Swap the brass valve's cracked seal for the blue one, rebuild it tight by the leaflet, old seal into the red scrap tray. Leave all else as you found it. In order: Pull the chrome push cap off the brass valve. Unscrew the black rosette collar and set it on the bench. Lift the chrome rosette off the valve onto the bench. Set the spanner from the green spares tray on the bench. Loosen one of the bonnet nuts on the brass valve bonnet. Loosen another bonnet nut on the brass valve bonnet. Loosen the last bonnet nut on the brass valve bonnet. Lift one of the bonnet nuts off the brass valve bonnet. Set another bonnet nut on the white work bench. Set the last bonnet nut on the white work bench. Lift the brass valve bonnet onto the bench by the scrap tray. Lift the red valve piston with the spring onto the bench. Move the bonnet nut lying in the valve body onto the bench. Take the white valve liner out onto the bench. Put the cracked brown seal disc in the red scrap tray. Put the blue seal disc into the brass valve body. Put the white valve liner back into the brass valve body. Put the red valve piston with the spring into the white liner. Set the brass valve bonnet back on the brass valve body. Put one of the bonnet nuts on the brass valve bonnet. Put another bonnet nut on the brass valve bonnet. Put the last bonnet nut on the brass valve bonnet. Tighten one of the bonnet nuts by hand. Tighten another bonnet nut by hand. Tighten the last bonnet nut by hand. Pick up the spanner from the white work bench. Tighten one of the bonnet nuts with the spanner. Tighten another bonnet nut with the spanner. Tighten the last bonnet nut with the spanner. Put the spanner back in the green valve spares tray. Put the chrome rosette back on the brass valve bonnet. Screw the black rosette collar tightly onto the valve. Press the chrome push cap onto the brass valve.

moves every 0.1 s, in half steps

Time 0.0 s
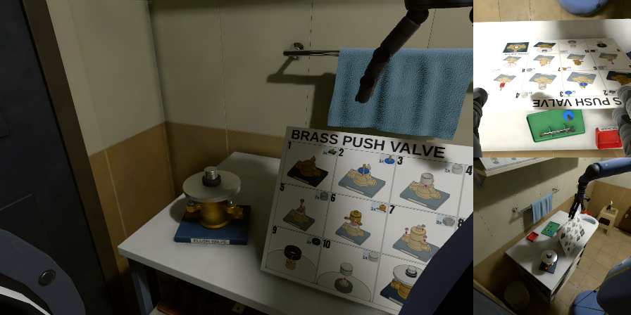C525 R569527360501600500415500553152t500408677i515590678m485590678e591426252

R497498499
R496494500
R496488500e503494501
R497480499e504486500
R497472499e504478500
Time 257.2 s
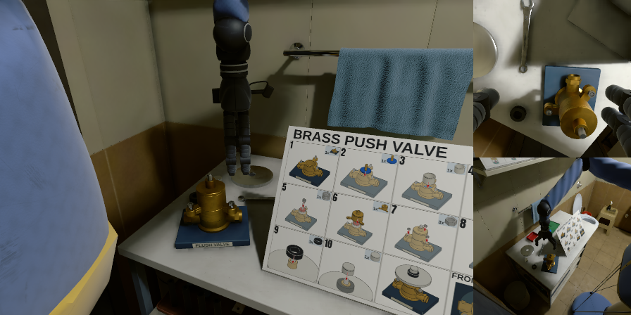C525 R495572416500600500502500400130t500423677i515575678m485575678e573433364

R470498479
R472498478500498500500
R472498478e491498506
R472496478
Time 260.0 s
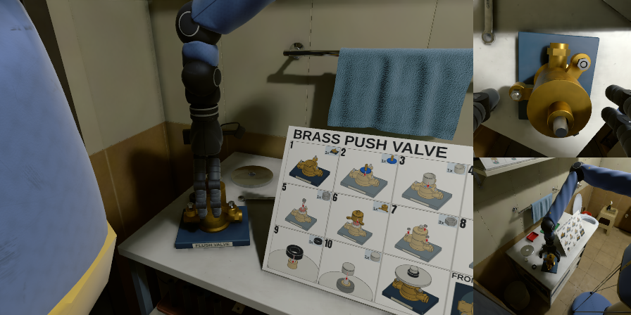C525 R479592405500600500502500400130t500423677i515575678m485575678e565448371

R533512442
R520510456
R495506487
R481502513t500502500e477500516
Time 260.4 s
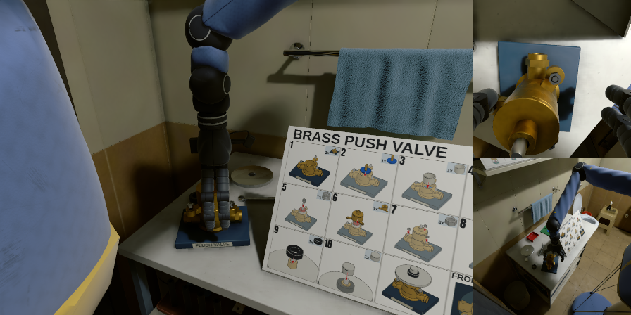C525 R483594397500600501502501400131t500422676i515575678m485575678e570449367

R475502523t500502500e474502519
R465502515
R459500500
R472500480t500504501
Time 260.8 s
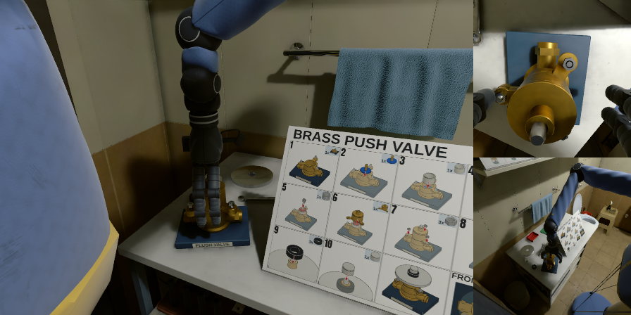C525 R478594401500600501501501400134t500419675i515575678m485575678e565449371

R484500467t500506502
R485496473t500508502
R485494491t500511503
R505492530t500509502
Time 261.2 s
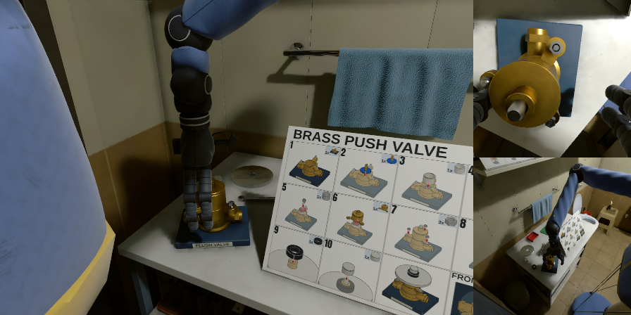C525 R475593397500600501503501400129t500424677i515575678m485575678e564450371

R528490555t500502500
R545496514t500498499e530488480
R546506460t500497499
R521506460t500498500
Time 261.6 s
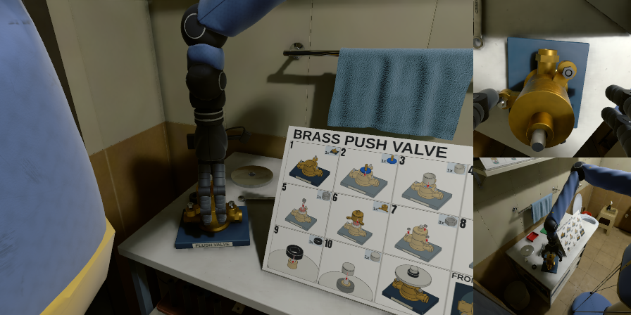C525 R483593399500600500503500400131t500422676i515575678m485575678e569448368

R494506485
R481500513
R475500523t500502501
R465500515
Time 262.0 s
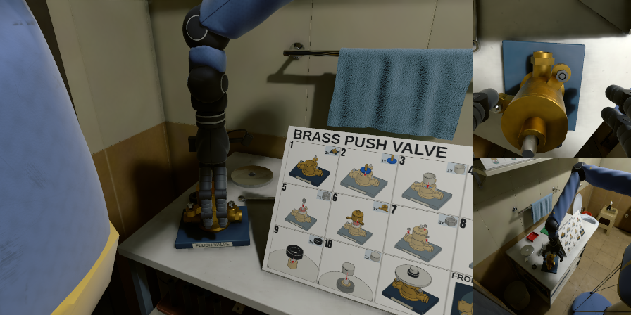C525 R482594400500600501501501400131t500422677i515575678m485575678e568449369

R461500499
R470500480t500505501
R484500467
R483496471t500509501
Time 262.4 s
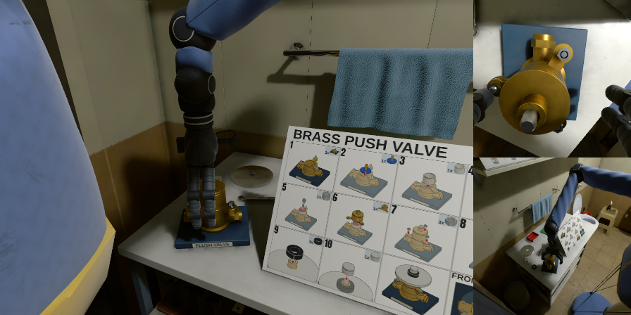C525 R476594398500600501502501400136t500416675i515575678m485575678e565450371

R483494490t500511502
R505490530t500509502e495488503
R530488554t500501500
R545496516t500497500
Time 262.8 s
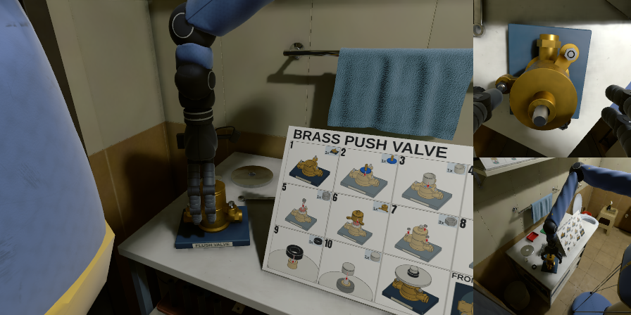C525 R478592402500600500503500400126t500427677i515575678m485575678e564448371

R546508460t500496499
R521508460
R492504485
R478500512500500498500
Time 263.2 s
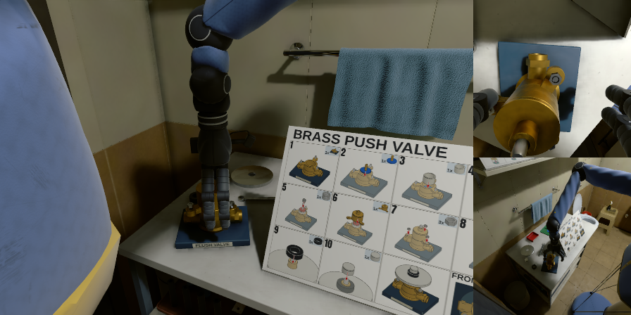C525 R484594397500600500502500400131t500422676i515575678m485575678e569449367

R473500523t500501501
R465500515
R461500499
R472498480t500504501
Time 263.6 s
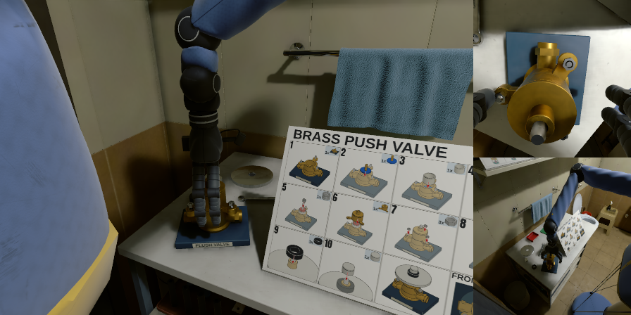C525 R478594401500600501501501400134t500419676i515575678m485575678e565450371

R484498467t500506501e499500502
R483496473t500509502
R483494490t500511502
R502490526t500509502
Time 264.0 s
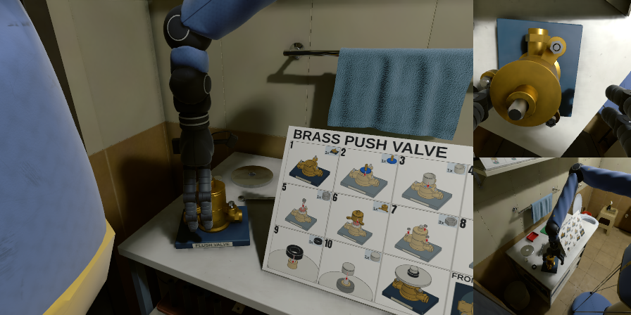C525 R475593396500600501503501400128t500424677i515575678m485575678e563449372

R524488556t500501500
R524490546t500497500
R511496520t500496499
R499496504
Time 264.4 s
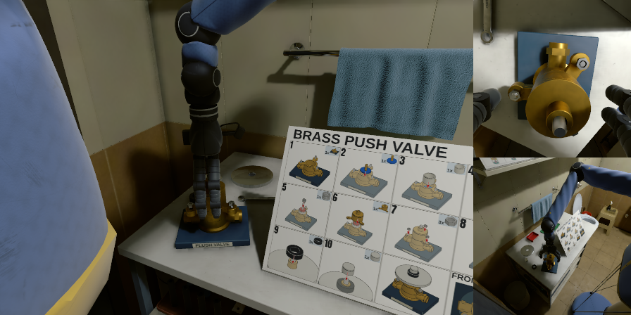C525 R479592405500600500502500400129t500424677i515575678m485575678e564448371

hold
hold
hold
R521504466
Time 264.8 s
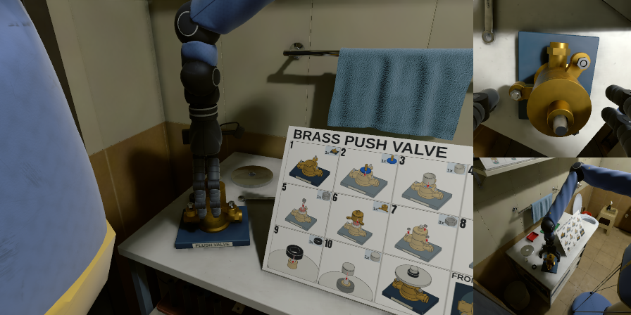C525 R479591405500600500502500400130t500423676i515575678m485575678e564448371

R539510439e548504468
R524508455e528504481
R495504489
R479500515
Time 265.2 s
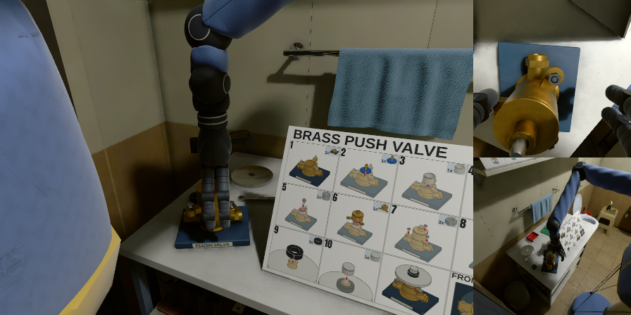C525 R484593397500600501502501400130t500423676i515575678m485575678e569448368

R475500523
R466500514
R461500499
R470498480t500504501
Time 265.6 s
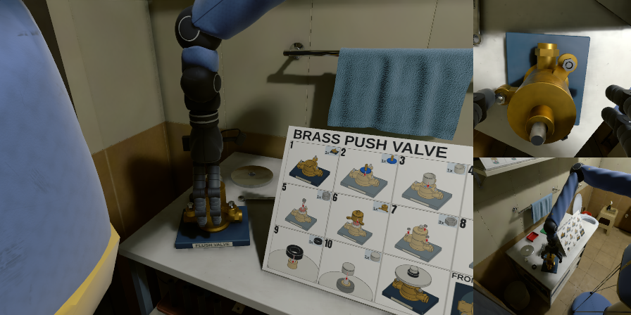C525 R478594401500600500501500400134t500419675i515575678m485575678e565449371

R484498467t500506502
R485496473t500508502
R485494491t500511503
R505490530t500510502
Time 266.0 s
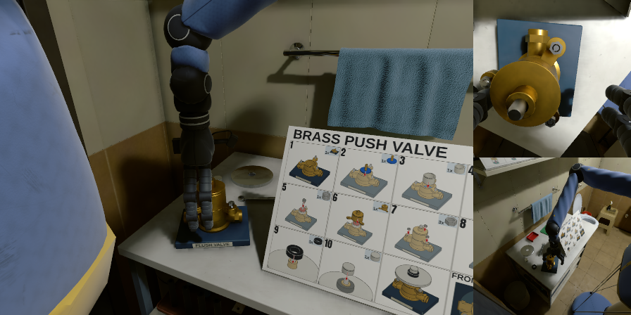C525 R475593397500600501503501400129t500423677i515575678m485575678e563450371

R529488553t500503501e511486493
R547496513t500498500e530486480
R546508460t500497499
R521508460t500498499
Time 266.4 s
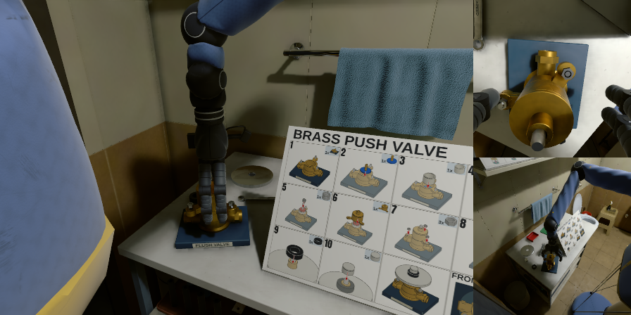C525 R483593399500600500502500400130t500422677i515575678m485575678e569447368

R493504487
R479500513
R475500523
R467500516
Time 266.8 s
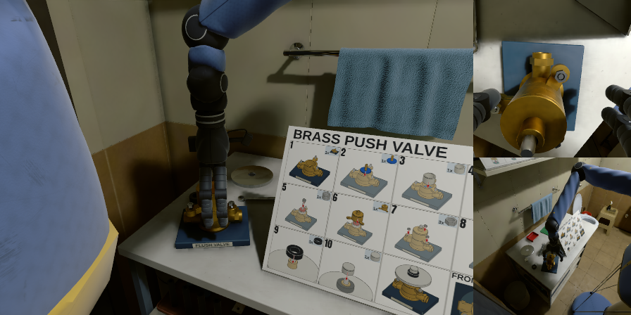C525 R483593400500600500500500400129t500423677i515575678m485575678e568449369

R459498500t500499500
R470498479
R484498467t500505501
R485496473t500508502
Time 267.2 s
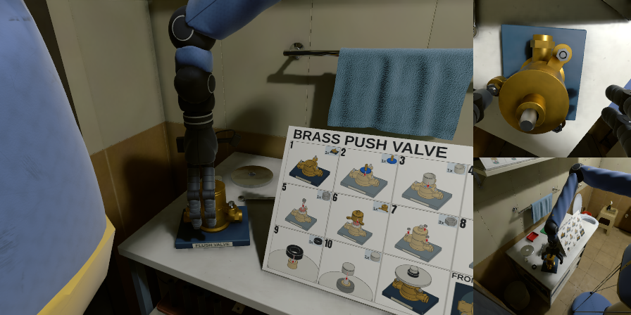C525 R476593398500600501502501400138t500415674i515575678m485575678e564450371

R485494491t500511503
R505490530t500510502
R530488554t500506501e511486493
R547496513t500501500e533488482
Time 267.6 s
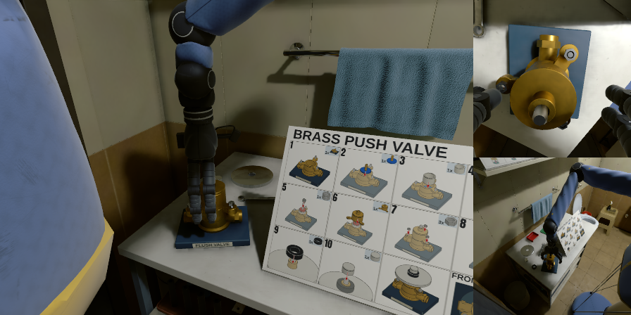C525 R478591402500600500503500400126t500426677i515575678m485575678e564448371

R546506460t500499500e547498472
R521506460t500499500e528508481
R493504487e500512502
R479500513t500499500e482508513
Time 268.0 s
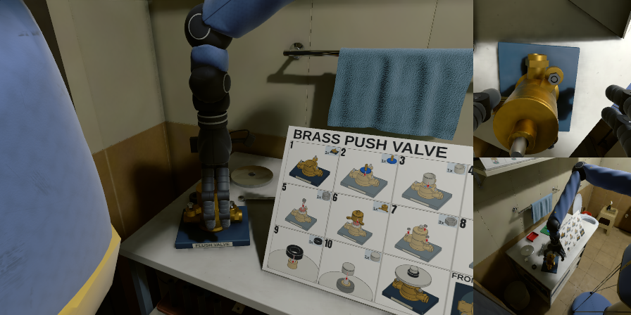C525 R484593397500600500502500400128t500425677i515575678m485575678e569448368

R475500523t500498500e477504516
R465500517t500496499
R457498502t500495499
R466500480
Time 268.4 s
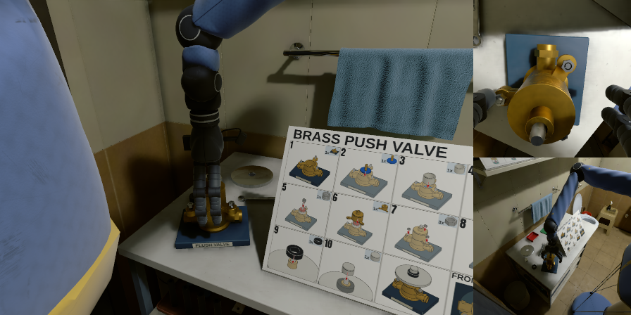C525 R479593400500600500500500400135t500418675i515575678m485575678e565449371

R482498467t500504501
R485494473t500507502
R485492491t500510502
R504490526t500509502
